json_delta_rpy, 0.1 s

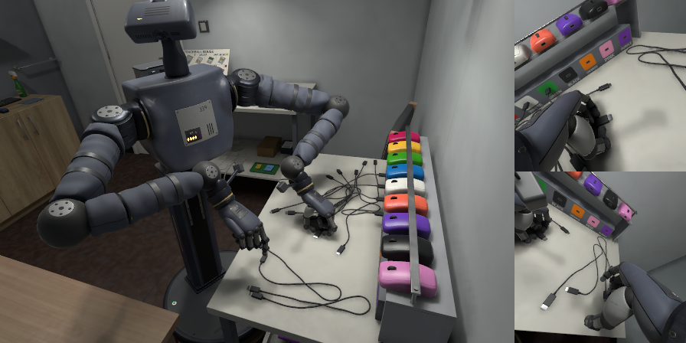R 433 -71 81, 0 0 -100, 97 25 0, 50, tips 15 2 124, 15 91 125, 6 43 74, -10 40 66, -21 39 59. L 470 157 -4, 10 -19 -98, -94 -33 -4, 10, tips 18 -30 106, 17 -66 108, 6 -44 74, -10 -40 66, -21 -39 60. Base. Camera 947 -409 672, -69 51 -51, 63 77 -8

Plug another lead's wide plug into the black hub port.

{"left": {"position": {"x": -1.7, "y": 2.6, "z": -0.4}, "grip": 0.13, "thumb": {"thumb_x": -1.0, "thumb_y": 0.5, "thumb_z": 0.3}}}
